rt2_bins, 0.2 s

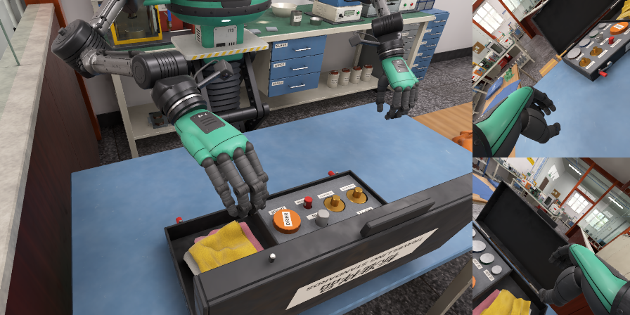R 660 -238 226, 33 10 -94, 90 28 34, 58, tips 15 11 124, 21 84 125, 4 84 125, -12 84 122, -27 86 110. L 450 295 145, 1 0 -100, -99 15 -1, 24, tips 15 -27 124, 21 -67 126, 4 -66 125, -13 -67 122, -28 -68 109. Base. Camera 953 -377 546, -72 33 -61, 41 91 1

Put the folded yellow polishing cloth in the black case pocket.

0 117 126 113 126 133 126 128 129 137 127 128 124 127 128 126 127 128 127 128 128 126 128 128 128 128 128 128 128 190 128 128 128 128 128 128 128 128 128 128 128 128 128 128 128 128 128 128
